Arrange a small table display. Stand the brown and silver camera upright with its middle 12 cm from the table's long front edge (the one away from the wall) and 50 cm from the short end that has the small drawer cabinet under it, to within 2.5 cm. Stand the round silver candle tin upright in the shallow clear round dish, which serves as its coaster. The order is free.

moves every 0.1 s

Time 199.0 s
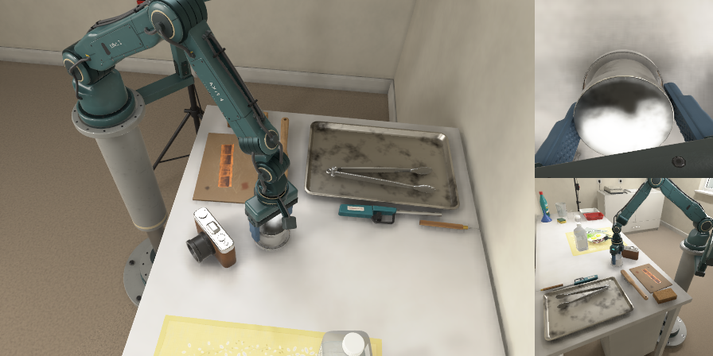C551 R500712385499600500420500439078

R500503500
R500501500
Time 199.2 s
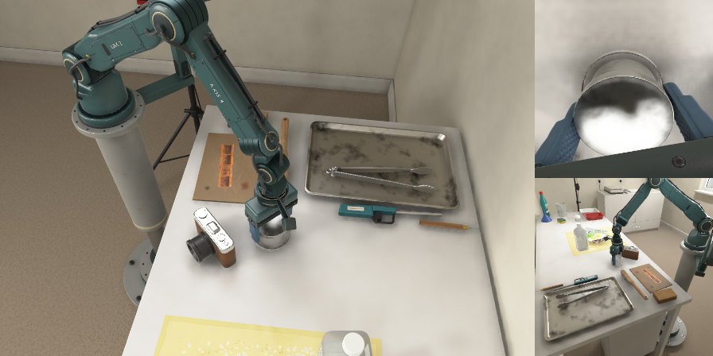C551 R500712385499600500420500439078

hold
hold
R500500500500500500523
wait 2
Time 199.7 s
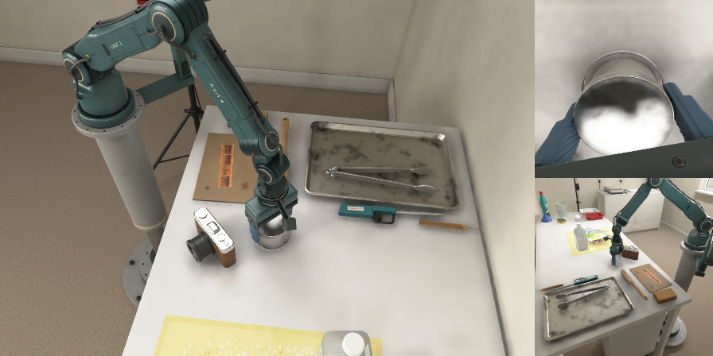C551 R500712385499600500420500439078

hold
hold
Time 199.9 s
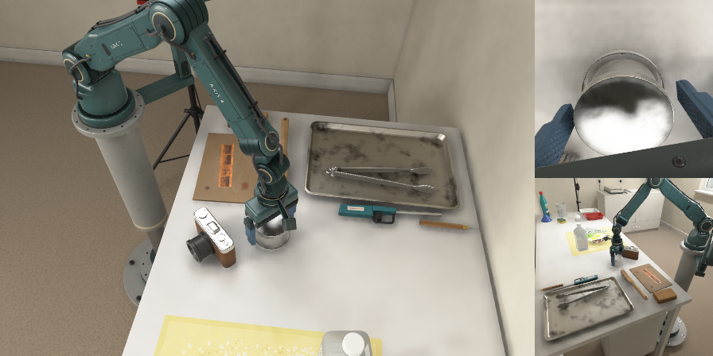C551 R500712385499600500420500439101

hold
R500492500
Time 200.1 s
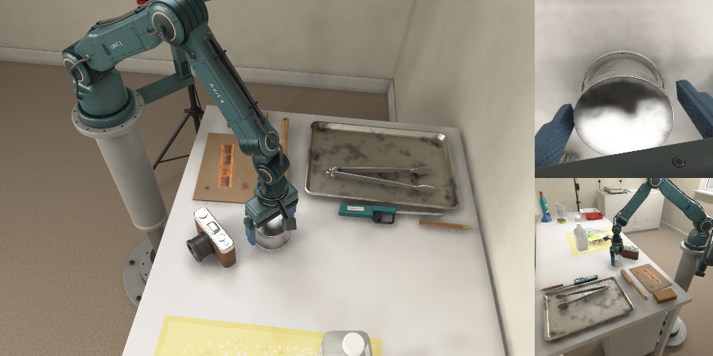C551 R500712385499600500420500439101

R500479500
R500467500
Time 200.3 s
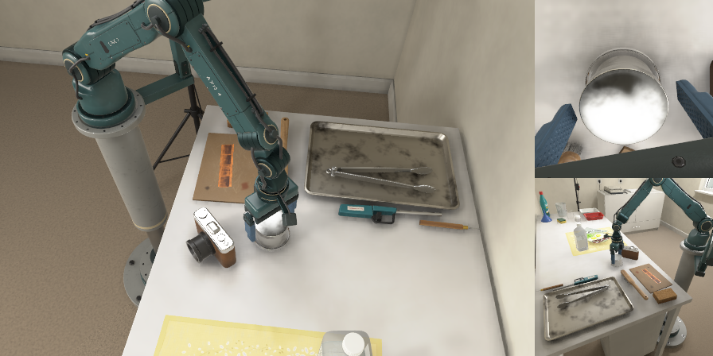C551 R500706385500600500420500439101

R500461500
R500462500
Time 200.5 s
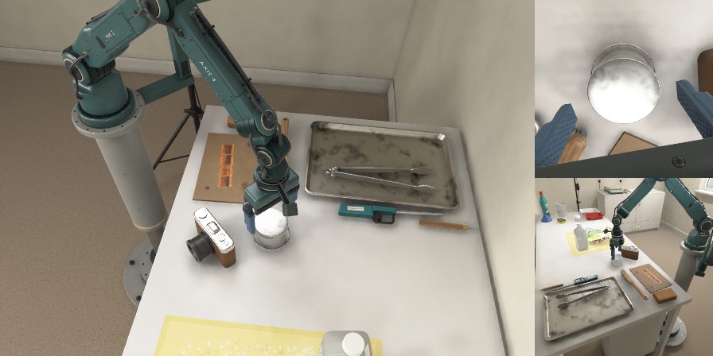C551 R500698385500600500420500439101

R500467500
R500477500
